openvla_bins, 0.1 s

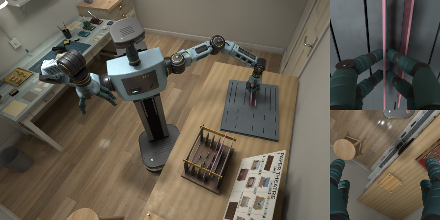R -279 -24 813, 13 60 79, 96 -27 5, 112, tips 19 -66 131, 19 66 131, -19 66 131, -19 -66 131. L 621 -148 1378, 13 59 79, 94 18 -29, 0, tips 19 6 131, 19 -8 131, -19 -7 131, -19 6 130. Base. Camera 1162, -13 -60 -79

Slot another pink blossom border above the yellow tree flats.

128 128 128 128 128 128 255 128 128 128 128 128 128 128 128 128 128 128 128 128 128 128 128 128 128 0 128 128 128 128 128 128 128 128 128 128 128 128 128 128 128
